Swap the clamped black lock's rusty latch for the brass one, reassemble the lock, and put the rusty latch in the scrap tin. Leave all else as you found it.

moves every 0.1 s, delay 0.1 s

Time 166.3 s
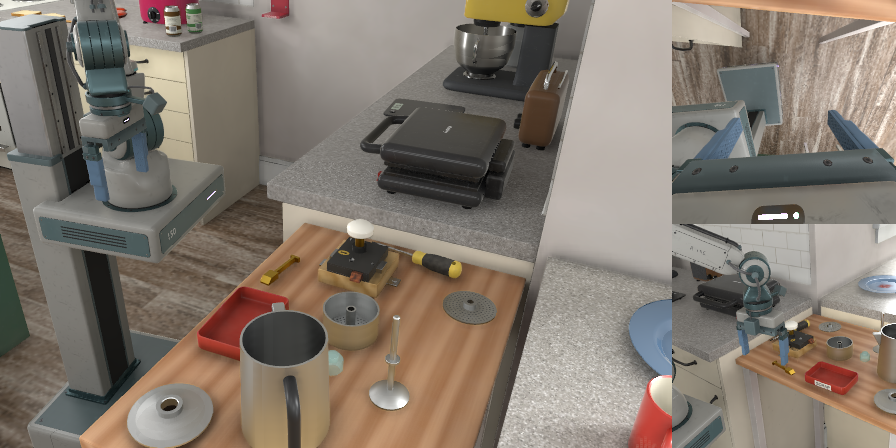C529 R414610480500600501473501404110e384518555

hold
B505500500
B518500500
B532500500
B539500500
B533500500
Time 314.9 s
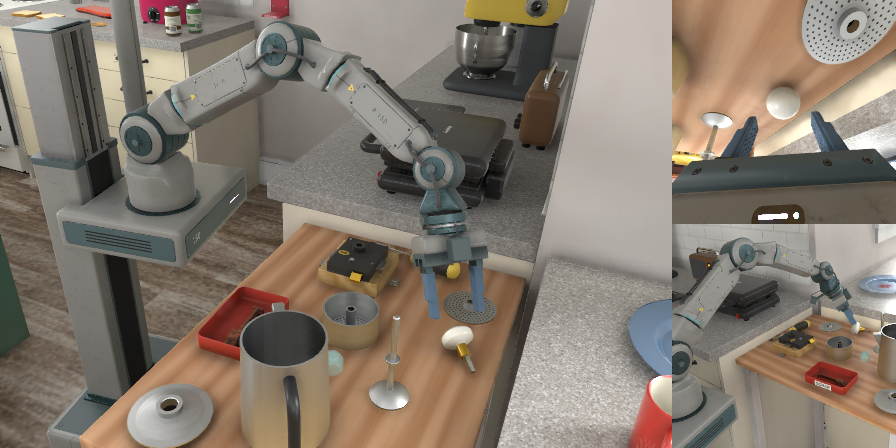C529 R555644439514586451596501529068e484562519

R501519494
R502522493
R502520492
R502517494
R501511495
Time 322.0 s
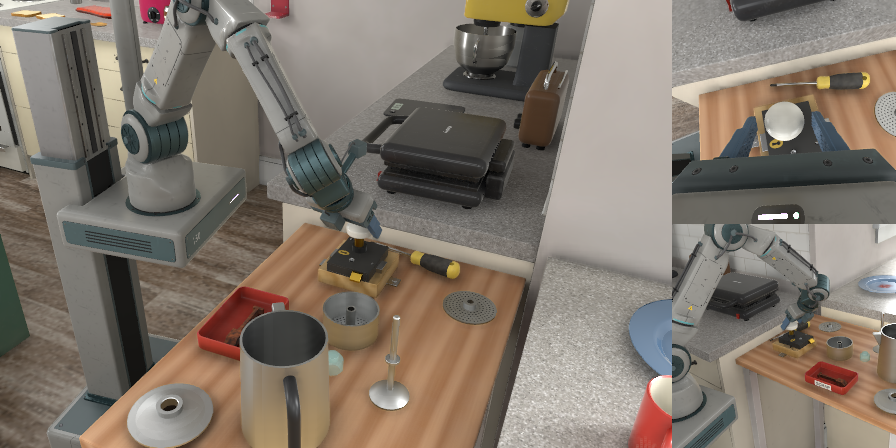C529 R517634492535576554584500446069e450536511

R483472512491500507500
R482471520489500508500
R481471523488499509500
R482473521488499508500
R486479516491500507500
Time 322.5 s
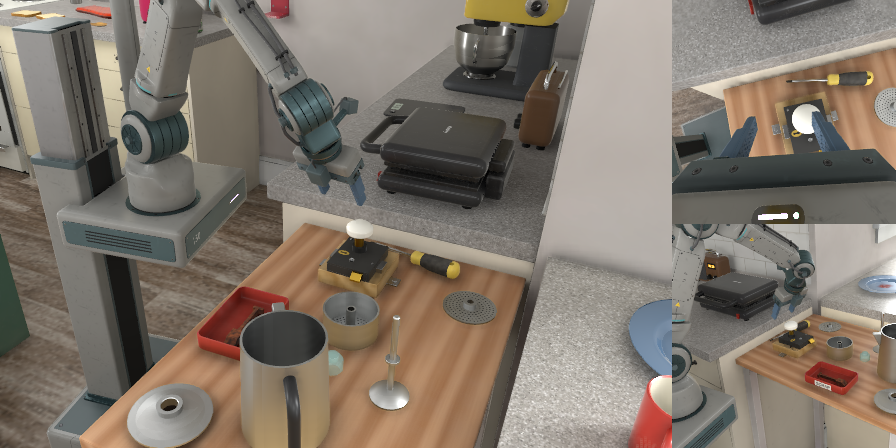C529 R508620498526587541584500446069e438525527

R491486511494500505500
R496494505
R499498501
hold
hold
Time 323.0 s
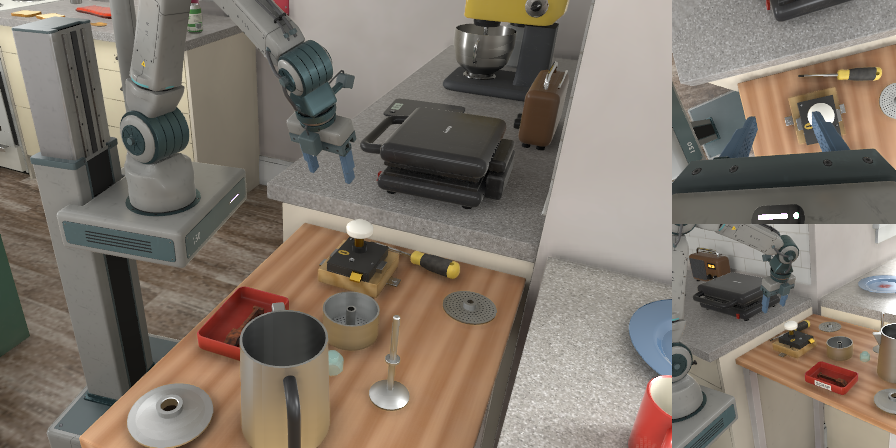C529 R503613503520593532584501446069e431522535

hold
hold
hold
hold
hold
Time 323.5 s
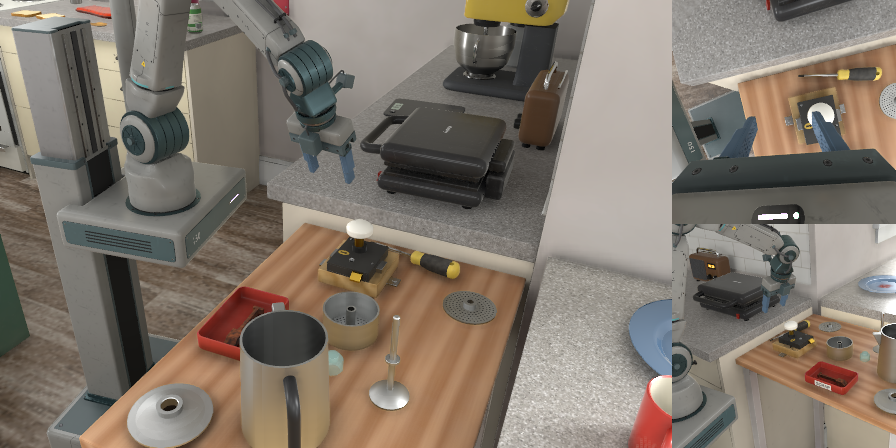C529 R503613503520593532584501446069e431522534

hold
hold
hold
hold
hold
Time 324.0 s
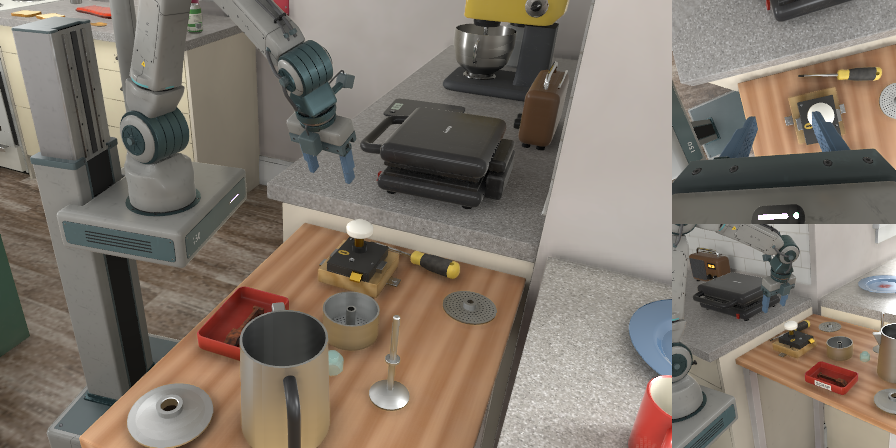C529 R503613503520593532584501446069e431522534

done
